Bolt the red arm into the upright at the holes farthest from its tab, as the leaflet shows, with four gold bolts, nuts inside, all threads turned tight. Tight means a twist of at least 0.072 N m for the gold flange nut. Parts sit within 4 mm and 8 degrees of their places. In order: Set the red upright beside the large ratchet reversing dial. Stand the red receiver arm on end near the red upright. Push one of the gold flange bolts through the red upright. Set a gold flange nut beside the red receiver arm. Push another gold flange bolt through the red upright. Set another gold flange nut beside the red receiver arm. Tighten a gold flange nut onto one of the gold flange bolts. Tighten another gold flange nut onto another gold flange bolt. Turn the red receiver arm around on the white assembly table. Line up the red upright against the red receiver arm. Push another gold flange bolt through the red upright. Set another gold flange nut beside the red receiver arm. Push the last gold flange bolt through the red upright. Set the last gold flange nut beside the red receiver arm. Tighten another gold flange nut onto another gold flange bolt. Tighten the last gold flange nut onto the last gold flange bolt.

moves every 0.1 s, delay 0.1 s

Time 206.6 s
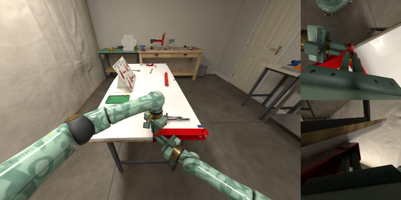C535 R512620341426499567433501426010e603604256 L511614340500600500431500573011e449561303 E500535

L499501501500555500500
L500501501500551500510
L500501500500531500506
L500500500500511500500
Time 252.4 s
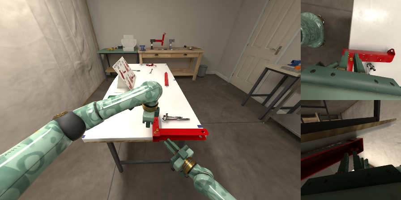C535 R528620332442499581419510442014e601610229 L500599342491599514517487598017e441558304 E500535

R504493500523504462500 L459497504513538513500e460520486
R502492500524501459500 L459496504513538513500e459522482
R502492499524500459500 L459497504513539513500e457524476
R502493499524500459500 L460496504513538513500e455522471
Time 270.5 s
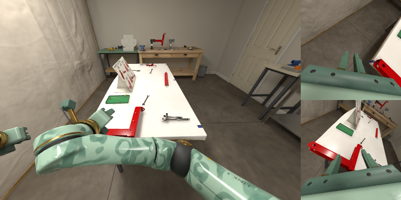C535 R460570327493548587573443537063e529572289 L373592313461574554581500558017e370524221 E500535

hold
hold
R501500500
R503503503499500500500
R509508508498501501500
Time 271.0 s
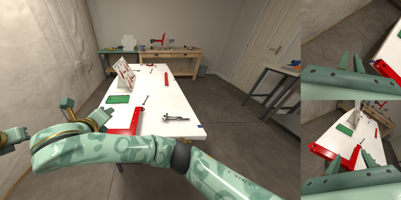C535 R460569327493548588573443537063e529571290 L373592313461574554581500558017e370523221 E500535

R516512513496501502500
R523517518495502503500
R530522522494503504500e533505512
R537524524493503505500e541504513
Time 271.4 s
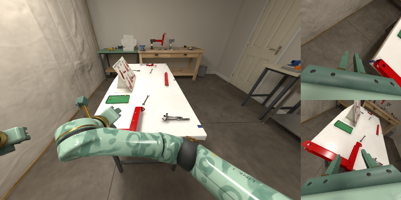C535 R466574332493552585576447539063e536573293 L373592313461574554581500558017e370523221 E500535

R545525525492504505500e548504512
R551525525492505506500e553503510
R555524523492505507500e558502506
R560522520492505508500e562500502
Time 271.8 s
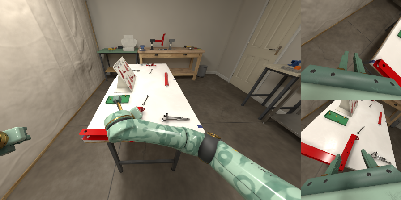C535 R485586343493561579582458539063e557575298 L373592313461574554581500558017e370524221 E500535

R563519516492506509500e564497497
R563515511492506509500e563493492
R562511506493506509500e561490487
R560507502494507509500e558488482
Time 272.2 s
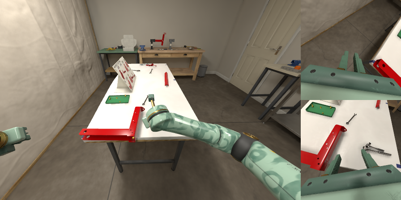C535 R512594351491569572589474537063e585574297 L373592313461574554581500558017e370523220 E500535

R556503498495506509500e553486479
R551501495496506508500e548486477
R545499493497505507500e541486477
R538497492497505506500e535486477
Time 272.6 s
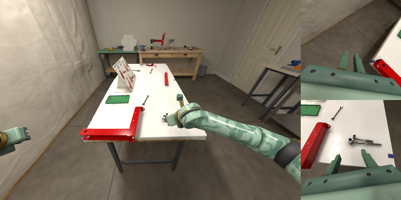C535 R537597351488573567595489529063e610568288 L373592313461574554581500558017e370524221 E500535

R532496491498504505500e528487479
R525496492498503505500e523489481
R518498494499502503500e516492486
R511498496499502502500
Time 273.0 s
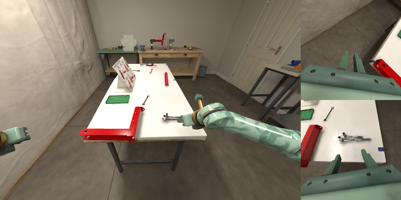C535 R551595347485574565597498524063e623563279 L373592313461574554581500558017e370523221 E500535

R505499498
R501499499500500500500
hold
hold
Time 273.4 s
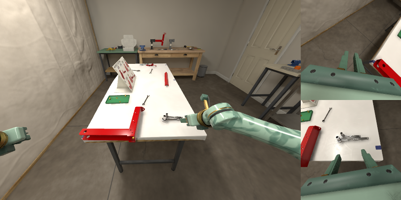C535 R554594346485574565597500522063e626561276 L373592313461574554581500558017e370523221 E500535

L510500503500503500500
L522501508500506500500
L536501514500510500500
L548501518500513500500
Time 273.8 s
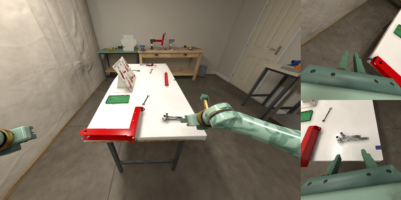C535 R554595346485574565597500522063e626561276 L379592316465574557585500553017e370525222 E500535

L554502520500515500500
L556502521500516500500
L557502521500516500500
L557501521500516500500e509543537
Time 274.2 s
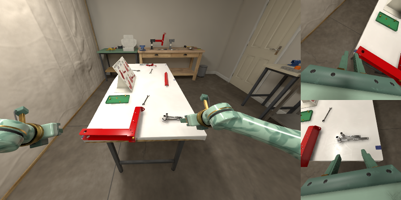C535 R554595346485574565597500522063e626561277 L403593325479575563595500532017e368541233 E500535

L557501520500516500500
L557501520501516500500
L557502520501516500500
L556501520500515500500
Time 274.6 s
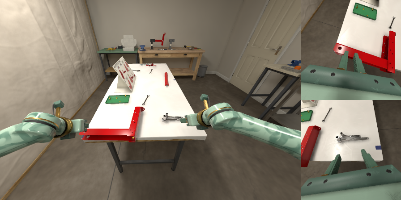C535 R554594346485574565598500522063e626561276 L428594335494574567600501508017e374559251 E500535

L556501519500515499500
L552501518501515499500
L540501513501512500500
L527500508500508500500
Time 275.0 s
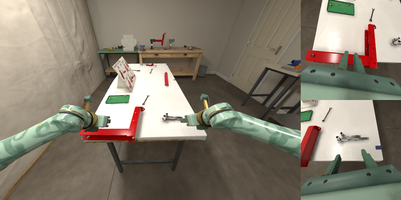C535 R554594346485574565598500522063e626561276 L451595343509574566599500485017e386570267 E500535

L513500503
L504499501
hold
hold
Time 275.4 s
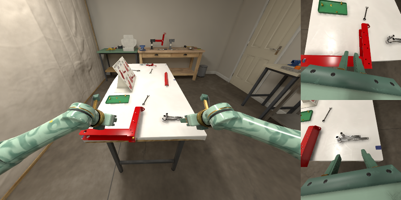C535 R554594346485574565597500522063e626561276 L457595345513575565598500481017e390572272 E500535

L499500499
hold
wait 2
R492501502500501500512 L497502499496494496540
R482503506499502500500 L493504499490487492540
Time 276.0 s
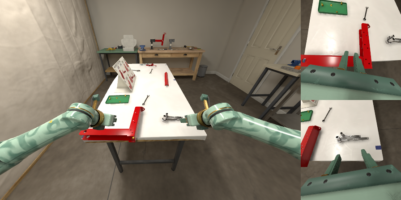C535 R554594346485574565597500522063e626561276 L456595345513575565598500481017e390572272 E500535

R468505511498503499500 L488507499483479487540
R457507515498504499500 L486510498477471483521
R452507517498505499500 L485511497475468481500
R451508516497505499500 L486510497474467481500
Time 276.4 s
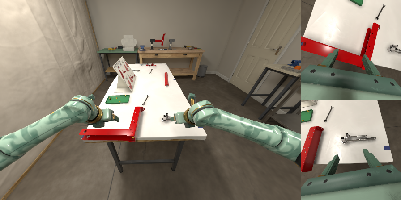C535 R541597351488576564598500518075e613565287 L452598344510586549597481515075e391570274 E500535

R450507516497505499500 L486509497474467481500
R449507517498505499500 L487508497474467480500
R449507517498505499500 L487508497474467480500
R450507516498505500500 L488507498474467480500
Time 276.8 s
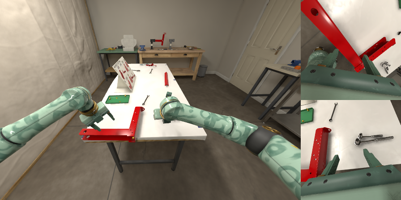C535 R519601358495579561599499510075e589566299 L446603343520596520567472568075e391566277 E500535

R450507517498505500500 L489506499475468481500
R451507517498505499500 L490505499476470482500
R451507516498505499500 L492504499481476485500
R454506515499504500500 L494503500488483490500
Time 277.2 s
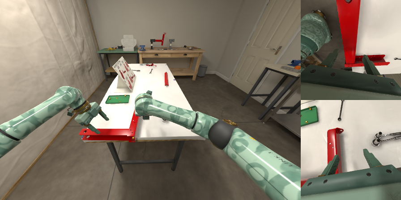C535 R497605366501582557600498502075e561564303 L441606342544590499519492598075e390565276 E500535

R465504511499503500500 L497501500494491496500
R477502508500502500500 L500499499498498499500
R489500504 L501499499
hold
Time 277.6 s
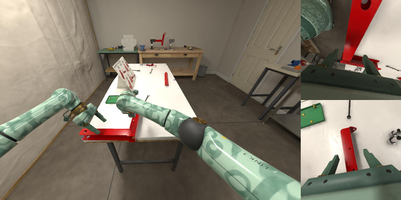C535 R481607371505584554600496497075e537559299 L439607343553585496502503600075e390565275 E500535

hold
hold
hold
R501505500 L500505499
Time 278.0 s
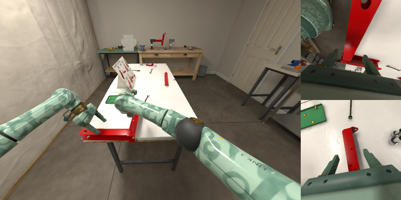C535 R480607371504583555600497497075e536559298 L439607342552585496503503600075e390565275 E500535

R501511500 L500511499
R500518500 L500518499
R500522499 L500522498
R500519499 L500520498
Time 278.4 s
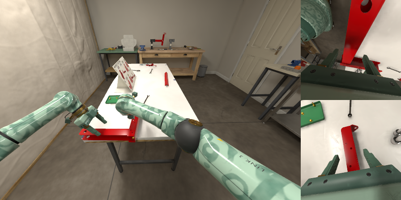C535 R480612371504583555600497497075e535560297 L439612342552585496503503600075e390567275 E500535

R500513499 L500513498501501500500
R500506500500500501500 L501506499
hold
R501499499
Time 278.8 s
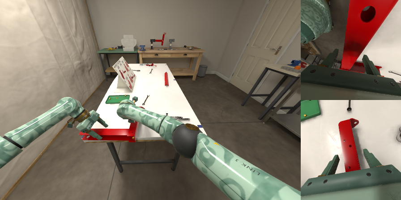C535 R480619371504583555600497497075e534563296 L439618342553585496504502600075e391570274 E500535

hold
hold
R500499500500500500460 L500500499500500500460
R500499500500500500460 L500500499500500500460
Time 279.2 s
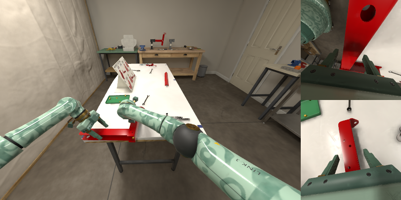C535 R480619371504583555600498497075e534563296 L439618342553585496504502600075e391570274 E500535

R500499499500500500460 L500499499500500500460
R501500500500500500490 L500499499500500500460
R501500500500500500490 L500499499500500500490
R501500500500500500490 L500499499500500500490
L500499499500500500490
hold
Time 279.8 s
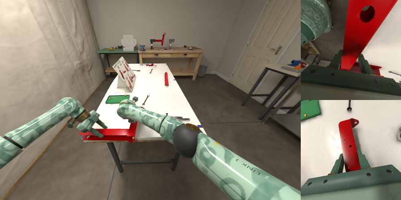C535 R480619371504584555600498497040e534563296 L439618342553585496504502600049e391570274 E500535

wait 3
R499500500500499500500
R498500500500498500500
R497500500500497500500
R496500500500496500500 L500499500
hold
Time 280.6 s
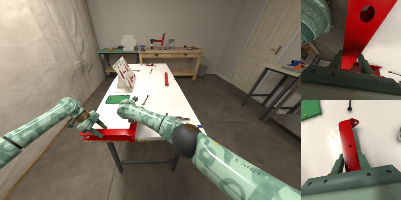C535 R480619371504584555600497498040e533563296 L439618342553585497503502600049e391570274 E500535

hold
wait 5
R496500499500496500500
R495500499500495500500
hold
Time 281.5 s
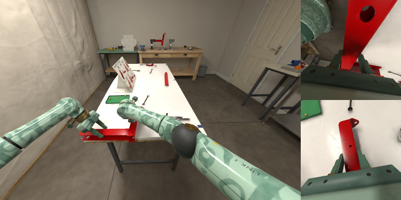C535 R479619371503584555600497498040e533562296 L439618342552585497503502600049e391570274 E500535

R495500499500494500500
hold
R495500498
hold
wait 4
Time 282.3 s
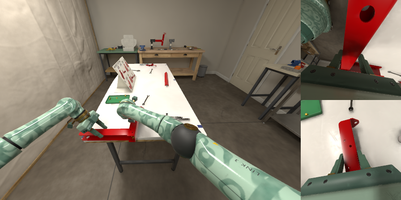C535 R479619371503584554600497499040e532562296 L439618342552585497502502600049e391570274 E500535

R495500498
hold
R494500498501494501500
hold
R494500498
R494500498500494500500
hold
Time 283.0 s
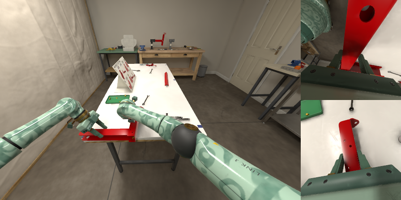C535 R479619372502584555600497500040e533562296 L439618342552585497502502600049e391570274 E500535

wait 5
R494500498500494501500
hold
hold
hold
hold
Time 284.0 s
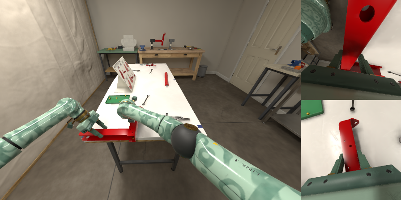C535 R479619372502584555600497501040e533562296 L439618342552585497502502600049e391570274 E500535

hold
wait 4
R495500498500495501532 L500499500499502500523
hold
R499500499500496500500
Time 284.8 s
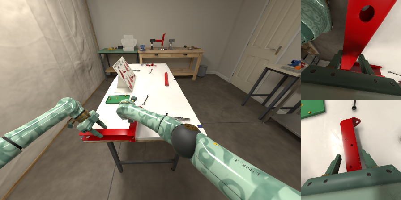C535 R478619371500584555600498503072e533562296 L439618342553585497503502600067e391570274 E500535

hold
L501499499500500500500
R499499500 L500500499
hold
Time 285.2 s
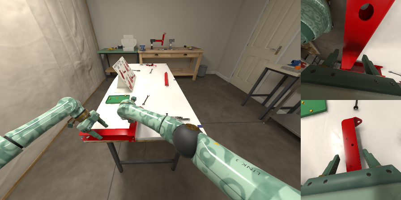C535 R477619371499584555600497506072e534563296 L439618342553585496503502600072e391570274 E500535

hold
hold
R500490499 L500488500
R502480499 L501477500501501501500
R509472496 L503471499505507504500
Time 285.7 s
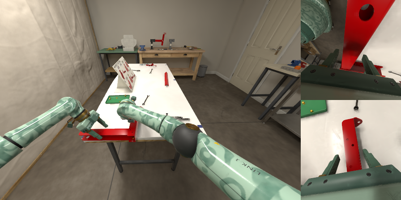C535 R477617371499584555600498506072e534562296 L439616342553585496503502600072e391569274 E500535

R519469493501499500500e537497514 L506470499510514508500
R533476489502498501500e554503514 L508478499517522513500
R545486485502497501500 L510488500523529517500
R551492483502497501500 L512492501525532519500
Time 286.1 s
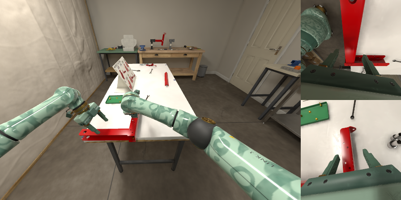C535 R486606368497582556600498508072e550562302 L441605342541591500524488596072e390565276 E500535

R552493482502497500500 L512492501525532520500
R552493482502497500500 L513492501525532519500
R552494482502497501500 L513492502526533519500
R553493482502497501500 L514491503526533520500
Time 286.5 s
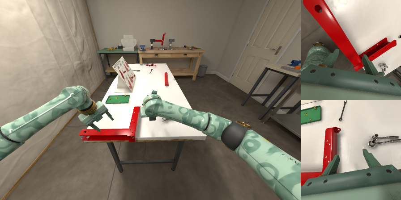C535 R508602361493580560599499513072e579566302 L446602343518596522572471563072e391566277 E500535

R553493482502497500500 L514490503525532520500
R552494482502497500500 L515489502525532519500
R552493483502497501500 L514490502524531517500
R551493483502497501500 L512492501519524514500
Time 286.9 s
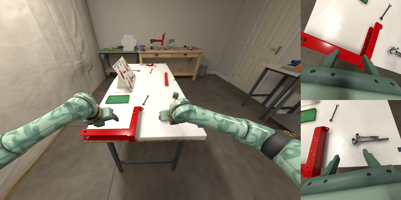C535 R531598354489577563598500518072e604566293 L453597344509585552598484509072e392570275 E500535

R548493483502498500500 L508494501513516509500
R538495487502498500500 L504497501507508504500
R525497492
R513499496
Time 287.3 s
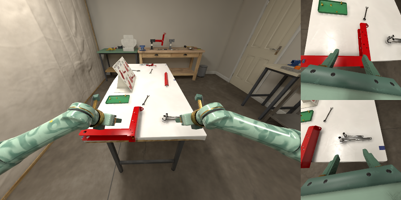C535 R551595347486574565598500522072e623562279 L457595345513574566598500480072e390572272 E500535

R504500498500500500500
hold
L500499499
hold
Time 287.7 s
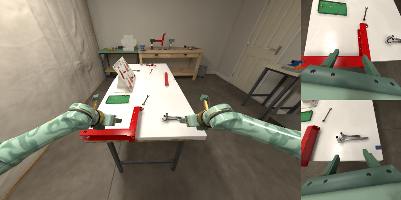C535 R554595346485574566598500522072e626561276 L457595345513574566598500480072e390572272 E500535

hold
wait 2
B502501500
B506502500
B508502501
